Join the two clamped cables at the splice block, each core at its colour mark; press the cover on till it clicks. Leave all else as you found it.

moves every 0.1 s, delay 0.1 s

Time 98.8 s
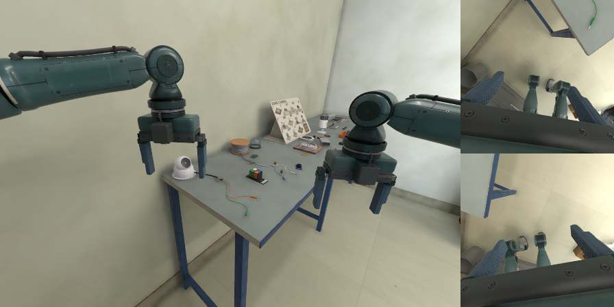C523 R565569332500600500599500487110e610524274 L471550340501600500599499486110e411509295 E508522

hold
E490508
E466527
E438549
E421563
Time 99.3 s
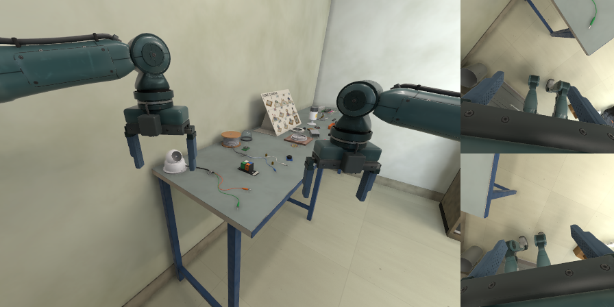C528 R551567339500600500600500498110e604521287 L458548336501600500600499498110e403506285 E501528

E426559
E450540
hold
hold
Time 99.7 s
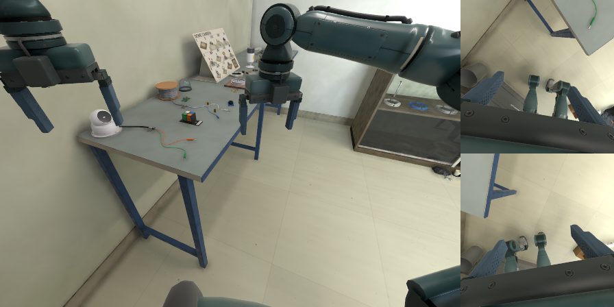C540 R521562350500600500597500524110e585516313 L431543323501600501597499524110e391501260 E487540

hold
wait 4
B500499501
B501498502
B502496503
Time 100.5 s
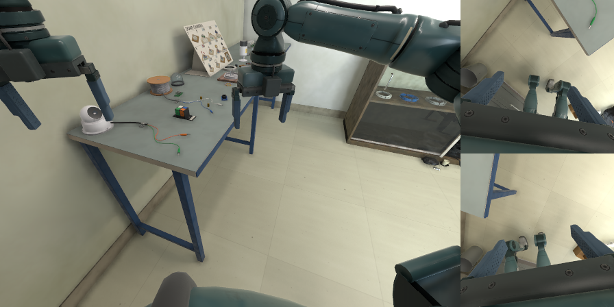C540 R519561350500600500597500525110e584516314 L430542322501600501597499525110e391501259 E486540

B503494504
B503492505
B504490507
B505489508
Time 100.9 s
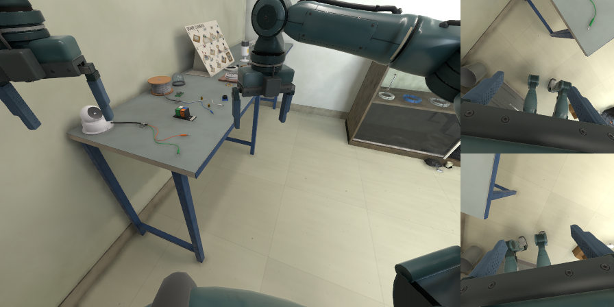C540 R519561350500600500597500525110e584516315 L430542322501600501597499525110e391501259 E486540

B505488509
B506486510
B507484512
B508483513
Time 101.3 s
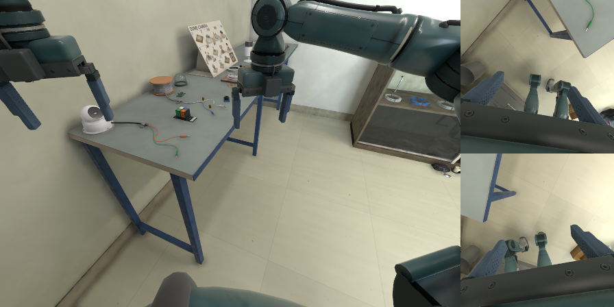C540 R519561351500600500597500525110e584516315 L430542322501600501597499525110e391501259 E486540

B508481514
B509480515
B510478516
B510477517
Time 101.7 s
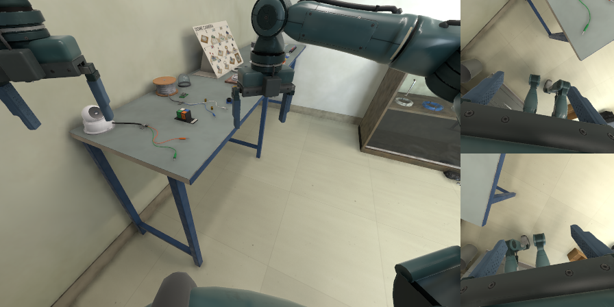C540 R519561351500600500597500525110e584516315 L430542322501600501597499525110e391501259 E486540

B510475518
B511474519
B512473520
B513471521
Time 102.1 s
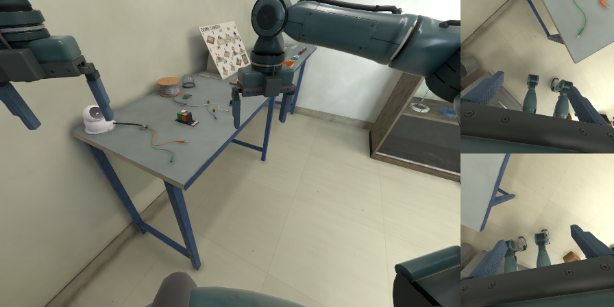C540 R519561351500600500597500525110e584516316 L430542322501600501597499525110e391501259 E486540

B514470522
B514469523
B514469523
B514468524
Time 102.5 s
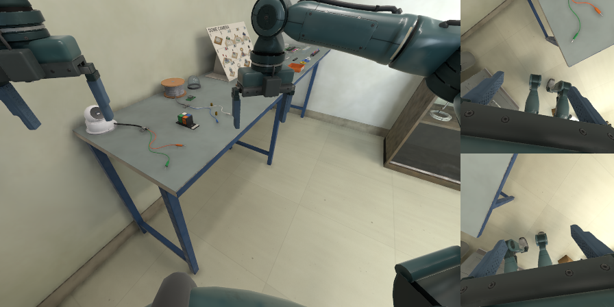C540 R519561350500600500597500525110e584516316 L430542322501600501597499525110e392501259 E486540

B515466525
B516465526
B516464526
B516464526
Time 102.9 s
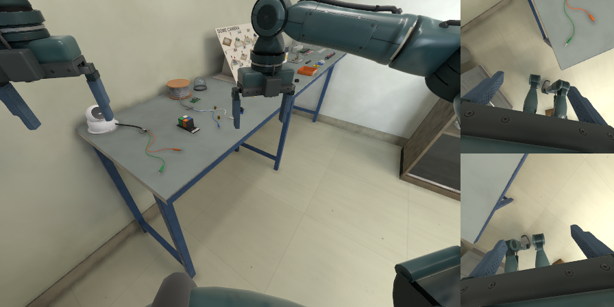C540 R519561350500600500597500525110e584516316 L430542322501600501597499525110e392501259 E486540

B517463527
B517463528
B517462528
B517461528
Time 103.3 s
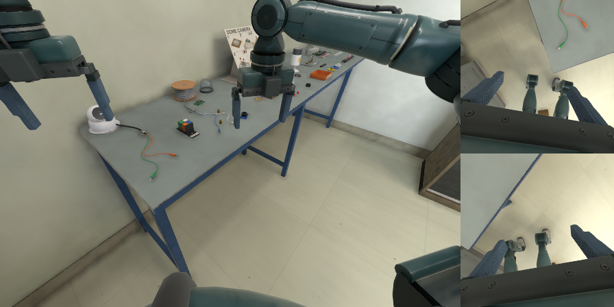C540 R519561350500600500597500525110e585516316 L430542322501600501597499525110e392501259 E486540

B518461529
B518461529
B518461529
B518460529
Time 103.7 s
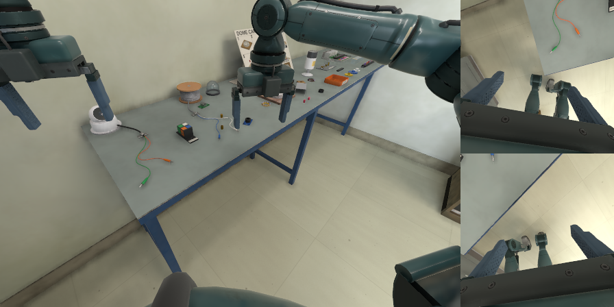C540 R519561350500600500597500525110e585516316 L430542322501600501597499525110e392501259 E486540

B518460530
B518460530
B518460529
B518460529
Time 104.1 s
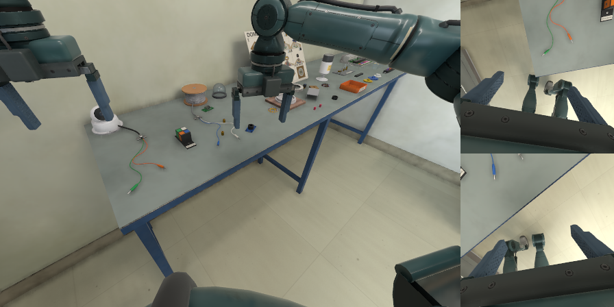C540 R519561351500600500597500525110e585516316 L430542322501600501597499525110e392501259 E486540

B518460529
B518460530
B518461529
B518462529
